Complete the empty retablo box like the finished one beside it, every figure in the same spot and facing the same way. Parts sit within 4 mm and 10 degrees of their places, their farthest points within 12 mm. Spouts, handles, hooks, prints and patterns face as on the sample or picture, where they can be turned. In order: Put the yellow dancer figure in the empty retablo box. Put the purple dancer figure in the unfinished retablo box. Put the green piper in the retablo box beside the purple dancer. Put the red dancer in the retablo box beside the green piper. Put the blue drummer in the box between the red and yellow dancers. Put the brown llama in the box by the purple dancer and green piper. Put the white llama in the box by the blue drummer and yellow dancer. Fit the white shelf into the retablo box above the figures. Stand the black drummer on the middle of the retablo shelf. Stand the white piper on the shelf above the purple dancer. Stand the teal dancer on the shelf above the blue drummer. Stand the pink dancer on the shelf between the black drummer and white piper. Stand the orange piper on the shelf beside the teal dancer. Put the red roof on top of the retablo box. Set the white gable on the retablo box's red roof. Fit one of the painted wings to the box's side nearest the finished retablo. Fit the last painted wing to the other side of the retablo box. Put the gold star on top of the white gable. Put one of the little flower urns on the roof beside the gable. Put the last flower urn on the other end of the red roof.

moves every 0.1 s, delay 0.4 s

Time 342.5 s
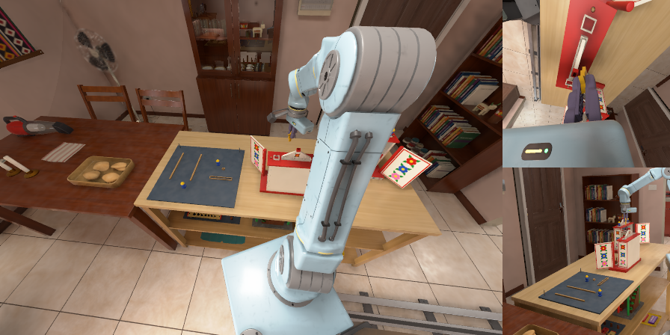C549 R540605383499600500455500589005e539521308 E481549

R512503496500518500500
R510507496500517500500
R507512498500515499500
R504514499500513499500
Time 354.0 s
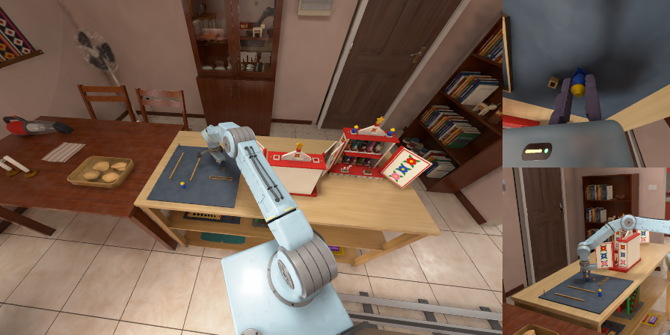C549 R449686421500600498439501579019e491596364 E481549

R500490499
R500487500
R500488500
R500492500
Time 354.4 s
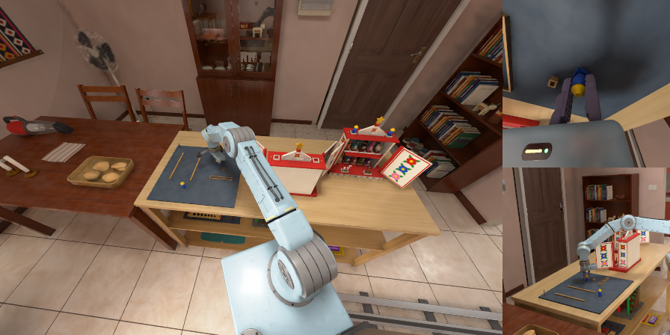C549 R449686421500600498439501579019e491596363 E481549

R500496500
hold
hold
R500495500
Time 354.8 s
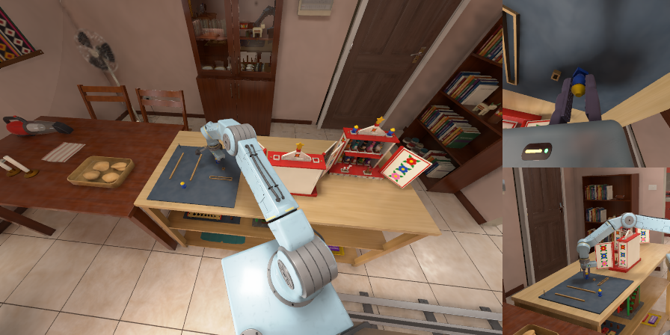C549 R449681421500600499439501579019e491592363 E481549

R500488500
R502477500
R506469498
R516462496
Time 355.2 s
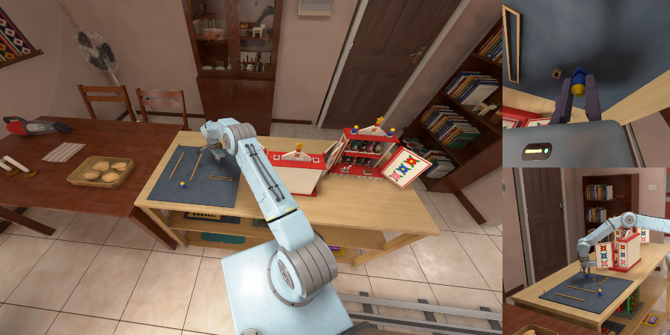C549 R449680421500600498439501579019e491592363 E481549

R526460493
R534462491
R538465489500499500500e531458489
R540467489
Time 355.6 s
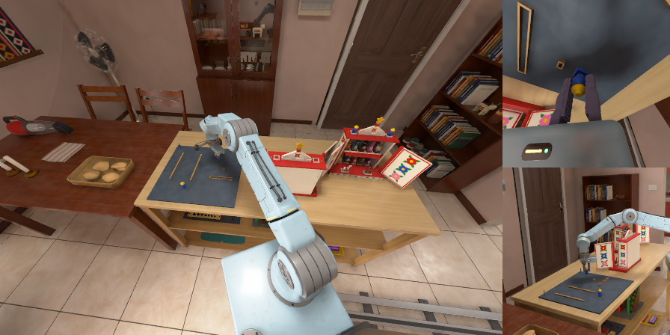C549 R450671421500600499439501579019e493585361 E481549

R541467489
R541469488
R542471488
R544473488
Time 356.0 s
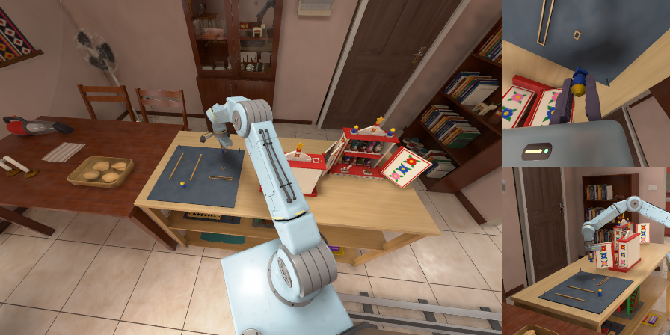C549 R464654417499600499439500579019e504566357 E481549

R545474487
R545475487
R546476487499499500500
R546478487
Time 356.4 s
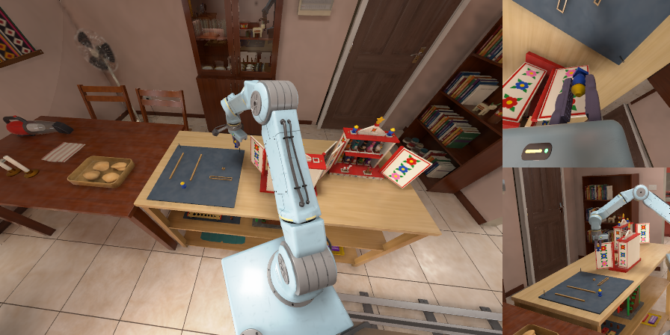C549 R482640412499600499438500579019e517551349 E481549

R547479487e526482479
R548482487
R549485487
R549487486
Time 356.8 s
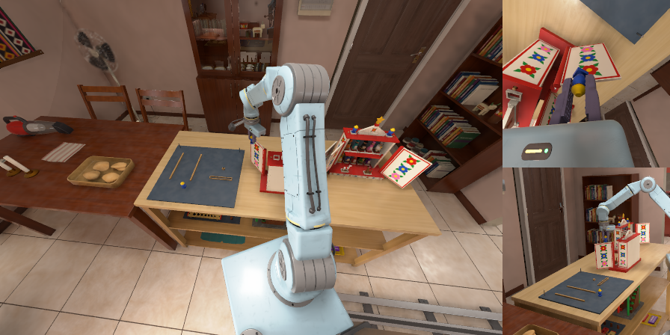C549 R502629407499600499438500578019e528540340 E481549

R550488486
R551494486500499500500
R551500486
R551506486
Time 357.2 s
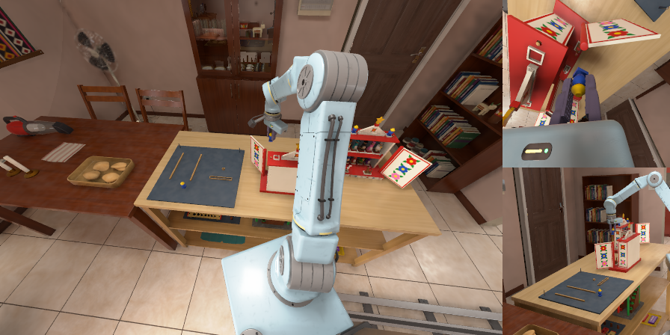C549 R524621401499600499438501578019e539533331 E481549

R550510485
R545512484
R538510482
R527510477e512497488
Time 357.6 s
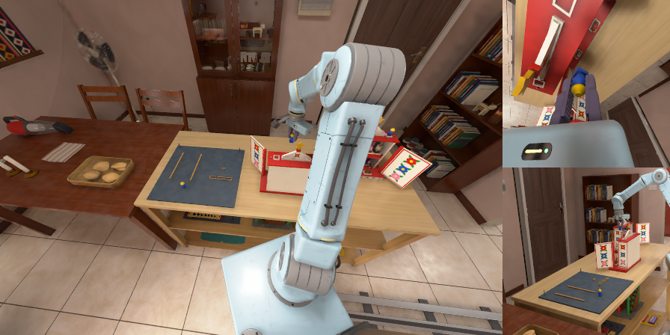C549 R546618395499600499437500578019e547529324 E481549

R515509474e507494486
R505506479e501494488
R500503487
R500502493
